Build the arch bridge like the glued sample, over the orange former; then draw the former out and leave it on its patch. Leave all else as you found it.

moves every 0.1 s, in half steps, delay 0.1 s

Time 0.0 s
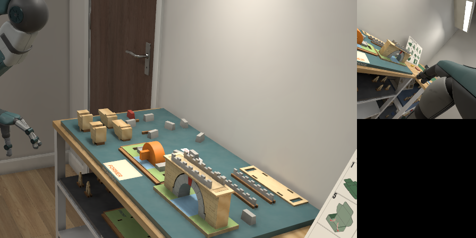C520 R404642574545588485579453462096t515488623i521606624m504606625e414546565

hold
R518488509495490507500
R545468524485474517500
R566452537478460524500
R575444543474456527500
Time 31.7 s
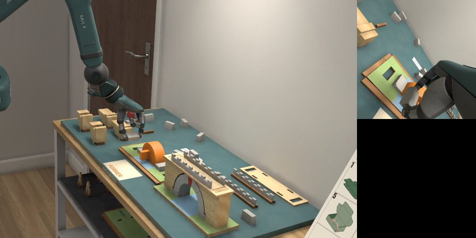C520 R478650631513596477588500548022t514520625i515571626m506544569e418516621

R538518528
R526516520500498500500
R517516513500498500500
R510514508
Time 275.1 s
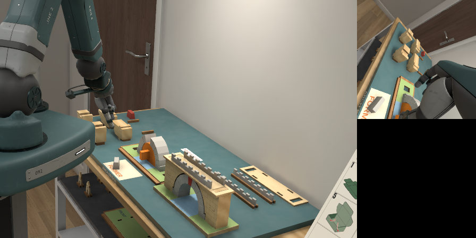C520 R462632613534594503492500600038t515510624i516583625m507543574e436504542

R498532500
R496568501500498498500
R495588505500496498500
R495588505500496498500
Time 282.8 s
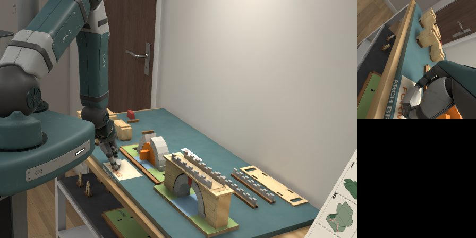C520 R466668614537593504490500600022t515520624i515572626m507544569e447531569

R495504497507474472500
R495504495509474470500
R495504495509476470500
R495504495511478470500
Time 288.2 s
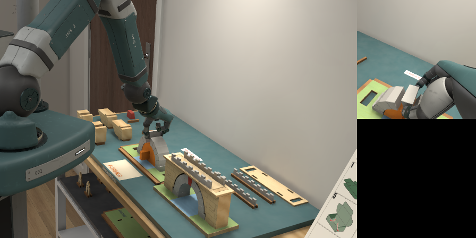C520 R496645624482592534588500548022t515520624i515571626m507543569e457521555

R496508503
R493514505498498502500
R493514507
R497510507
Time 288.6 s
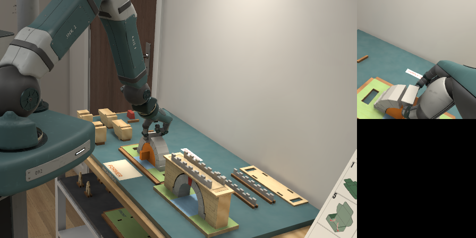C520 R495648625481593533587501549022t515520624i515571626m507543569e458522556

R499506504
R498504502
R498504502
hold
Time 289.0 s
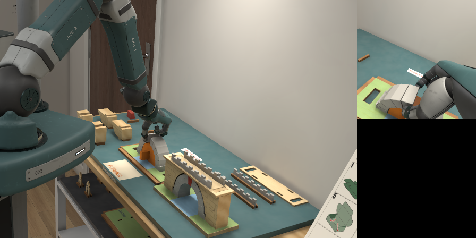C520 R494649626481593533587501549022t515520624i515571626m507543569e458524557

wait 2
Rt500502500i500497500
Rt501500500i500499500
Rt500498500i500502500
Rt500496500i500504500
Rt500490500i501513499m500500501
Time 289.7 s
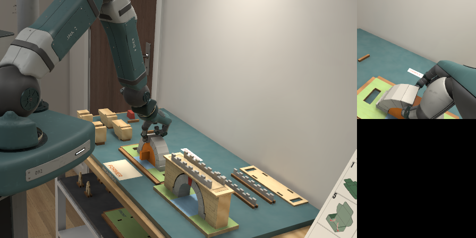C520 R494649626481593533587501549024t515518624i515572626m507543569e458524557

Rt500492500i500510499m500500503
Rt500496500i500506499m500500504
Rm500500504
R500492498t500498500i500502500
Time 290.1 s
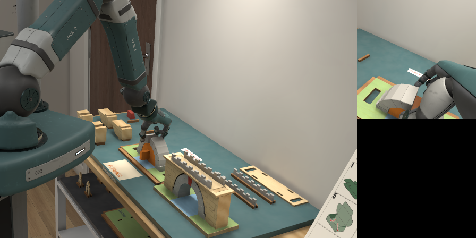C520 R494649626481593533587501549037t515511624i515582625m507543571e458524557

R503480493t500498500m500500502
R500464488495494497500
R491450485490484490500
R477444484485474484500
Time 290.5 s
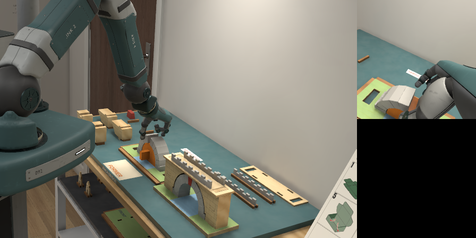C520 R494645625481593531586500550039t515509624i515584625m507543574e457521555

R462444482480464481500
R454446482478458480500
R452446484480458479500
R456448483480460481500
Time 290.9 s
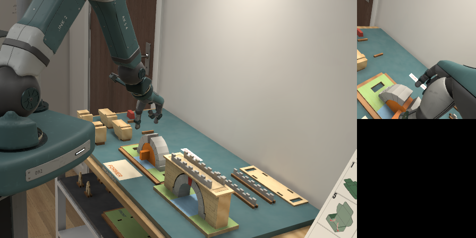C520 R488633620489598514571498571039t515509624i515584625m507543574e449511547

R459454485483462483500
R470468491488472488500
R485486497
R496498501498498500500
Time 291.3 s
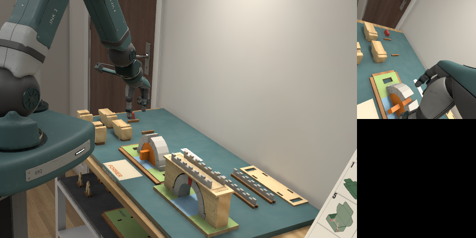C520 R480624616500600501549499587039t515509624i515584625m507543574e442504539

hold
R498500500500500500500
Ri500502500m500500501
Rt500495501i501507501m499501512
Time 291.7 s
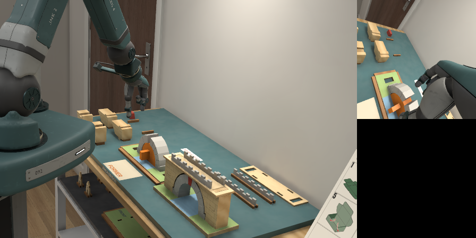C520 R480623616500600500548500588039t515509624i515584625m507543574e442504539

Rt500487501i503513501m498510532
Rt500482499i505515500m498538547
Rt500484498i505515498m498560539
Rm500546521
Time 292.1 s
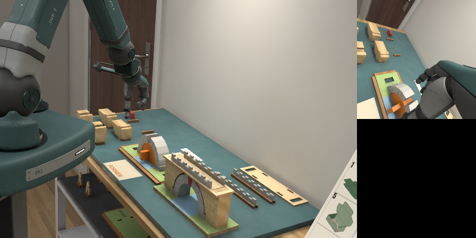C520 R480623616500600500548500588062t515498625i518597626m505552605e442504539

Rm500528503
Rm500513499
hold
B500500498
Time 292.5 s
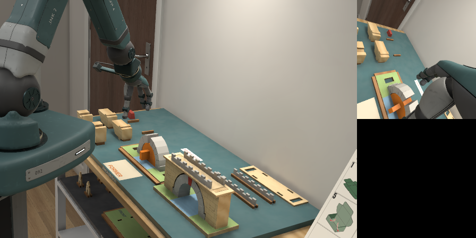C520 R480623616500600500548500588096t515488623i521606624m504601626e442504539

B500500489
B500500474
R502500498 B500500459
B500500447
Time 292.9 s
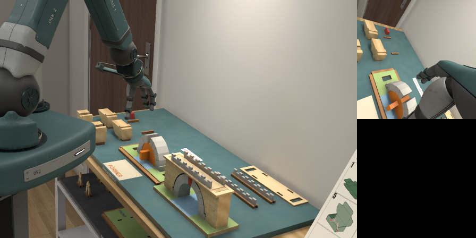C520 R483623614500600500551500586096t515488623i521606624m504606625e443504538

R502498498 B500500438
B500500431
B500500428
B500500427
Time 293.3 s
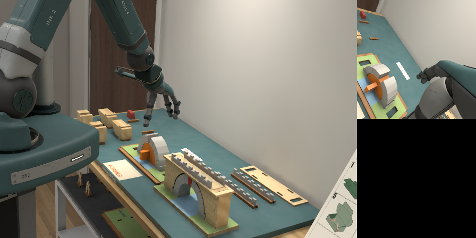C520 R501623598500600500566500575096t515488623i521606624m504606625e447504531

R500500500 B500500430
B500500436
B500500445
B500500455
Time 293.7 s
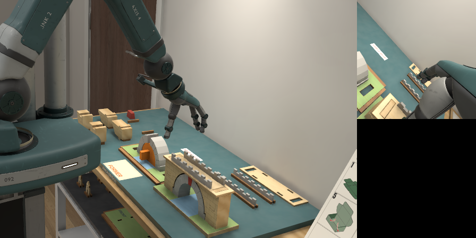C520 R518623576500600500580500559096t515488623i521606624m504606625e451504522

B500500468
R498500500 B500500482
R498500502 B499500494
B493500500
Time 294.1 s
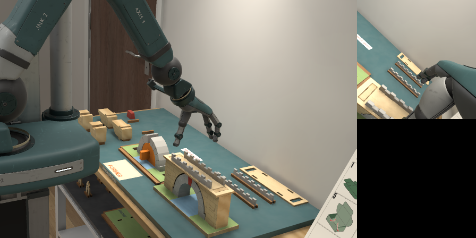C520 R524623565500600500586500551096t515488623i521606624m504606625e452504518

B485500502
B476500501
B467500501
B460500500
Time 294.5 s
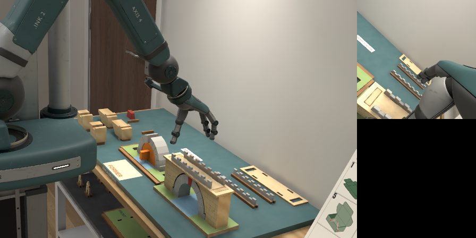C520 R521623570500600500586500551096t515488623i521606624m504606625e449504523

B454500500
B447500500
B441500500
B438500500
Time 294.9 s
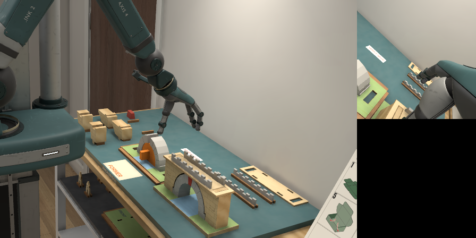C520 R511623587500600500586500551096t515488623i521606624m504606625e439504540

B434500500
B432500500
B430500500
B430500501
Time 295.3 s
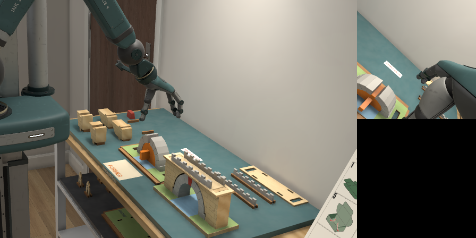C520 R497623612500600500586500551096t515488623i521606624m504606625e424504565

B431500501
B433500500
B436500500
B440500500
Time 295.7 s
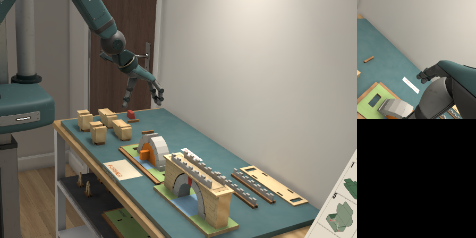C520 R481623638500600500586500551096t515488623i521606624m504606625e409504591

B445500500
B451500500
B457500500
B464500500
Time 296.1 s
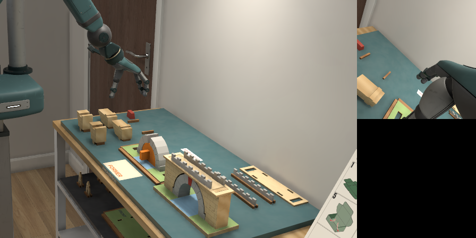C520 R469623660500600500586500551096t515488623i521606624m504606625e397504612

B472500500
B480500500
B489500500
hold
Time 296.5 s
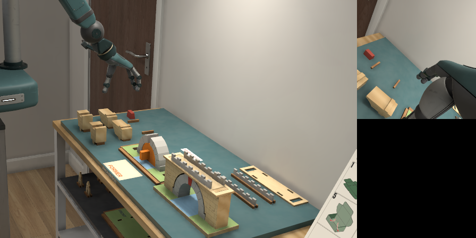C520 R462623670500600500586500551096t515488623i521606624m504606625e390504623

hold
R485522486 B500500500
R466544478t500510501i500495501m500494500
R456558471t500516501i500488501m500488500
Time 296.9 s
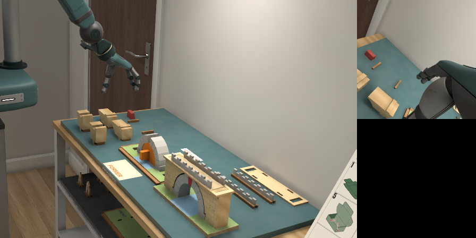C520 R461625670500600500586500551096t515488623i521606624m504607625e390504624

R454564468t500515501i500487501m500488500
R453566466t500512500i500488500m500488500
R456562471500502500500t500506500i500489500m500488500
R467556477t500505500i500495500m500495500
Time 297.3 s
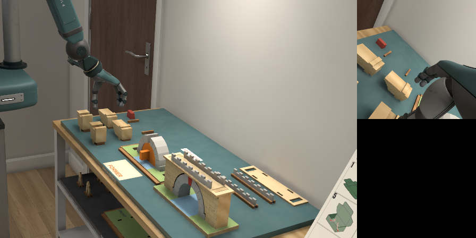C520 R451639664500600500586500551074t515504624i521592625m504594625e394507627

R479546485i500496500m500495500
R491526494t500505500i500499500m500500499
R498508498t500505500
Rt500501500i500499500m500499500
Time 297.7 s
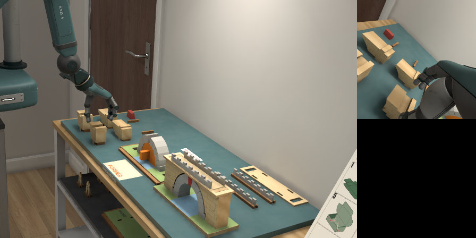C520 R446648660500600500587500550062t515509624i521585625m504586625e400511630

Rt500498500m500498501
hold
hold
R500524500
R500546498
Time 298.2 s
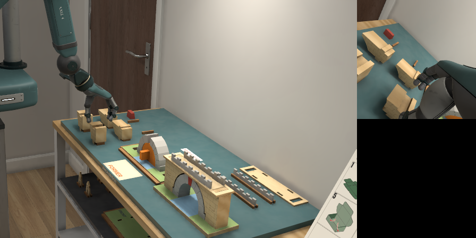C520 R446648660500600500587500550060t515510624i521585625m504585626e400512630

R500546500
R500534500
R498524498
R500516498
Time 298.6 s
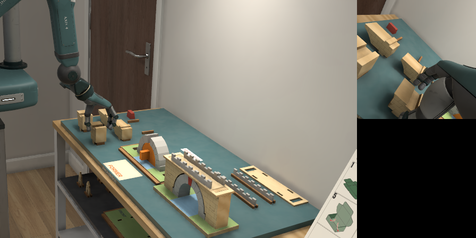C520 R446657660500600500587500550060t515510624i521585625m504585626e406518633

R500508500
hold
hold
R500500500t500505500i500495500m500495500
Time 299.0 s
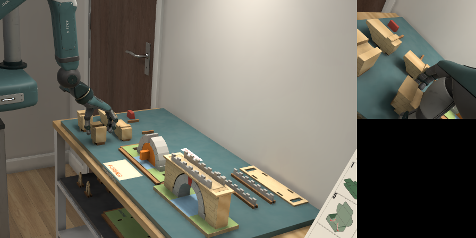C520 R446659660500600500587500550060t515510624i521585625m504585626e408520634

hold
Ri500495500m500495500
Rt500504500i500495500m500494500
Rt500504500i500495500m500494500
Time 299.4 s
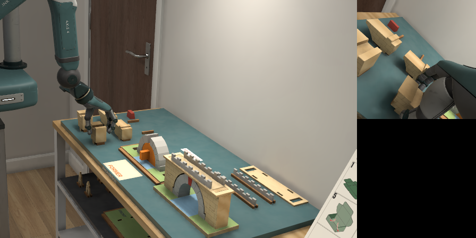C520 R446660660500600500587500550051t515514624i521580625m504580626e408520634

Rt500504500i500495500m500494500
Rt500504500i500495500m500494500
Rt500504500i500495500m500494500
Rt500504500i500495500m500494500
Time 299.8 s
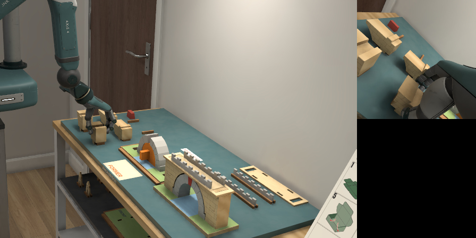C520 R446660660500600500587500550041t515518624i521574625m504573626e408520634

Rt500499500i500495500m500499499
Ri500497500
Rt500506499m500497499
Rt501513498i500496499m500495499
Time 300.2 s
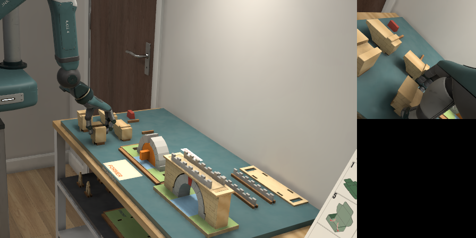C520 R446659660500600500587500550038t515517625i521570626m504571625e408520634

Rt501517497i500493498m500494499
Rt501515498
Ri500492498m500493498
R500496500
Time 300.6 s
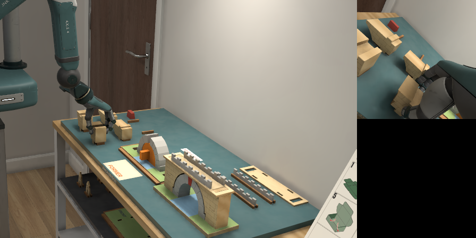C520 R446659660500600500587500550035t515519624i521570625m504570625e408520634

R500482500t501514497
R502462502
R511438506
R523422514
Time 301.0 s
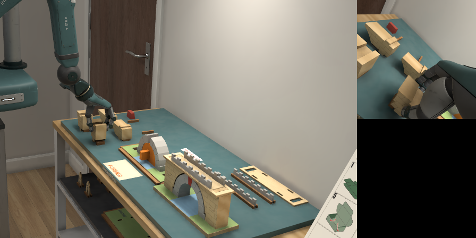C520 R446655660500600500587500550035t516519624i521570625m504569625e405517633

R545428526
R566446539
R582468548
R589486553
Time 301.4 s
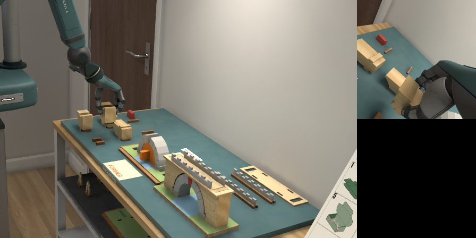C520 R455641666500600500587500550035t516519624i521570625m504569625e398510628

R589500553
R587508553500500500500
R580524549
R568538539
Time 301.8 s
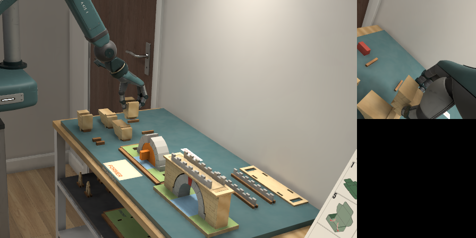C520 R475640677499600500586501550035t516520624i521570625m504569625e405517633

R538528522
R512510508
hold
hold
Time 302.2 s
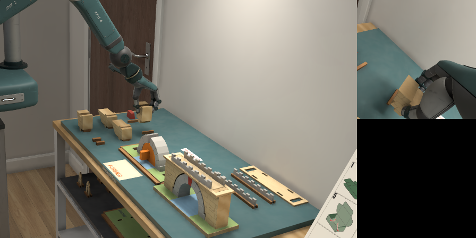C520 R484646683499600500586501550035t516520624i521570625m504569625e412526637

hold
Rt499514497
R500498498 B502500500
B510500500
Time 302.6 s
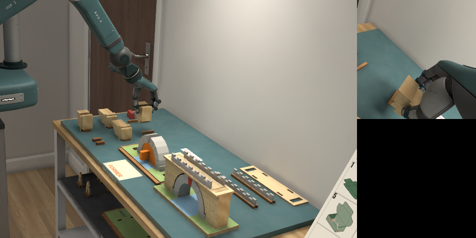C520 R484646683500600500586500550035t516519624i521570625m504569625e412526637

B521500500
B533500500
B542500500
B550500500
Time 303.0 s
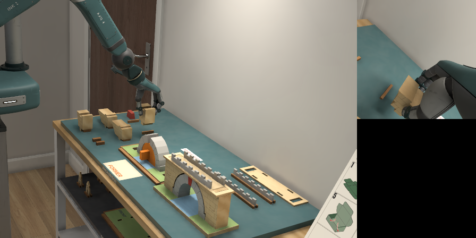C520 R488645676500600500586500550035t515519624i521570625m504570625e416525629

B557500500
B562500500
B565500500
B566500500
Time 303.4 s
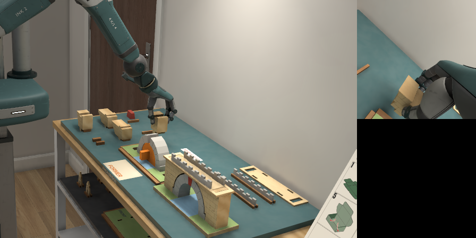C520 R500645655500600500586500550035t515519624i521570625m504570625e428525609

B565500500
B562500500
B557500500
Rt501514498 B550500500
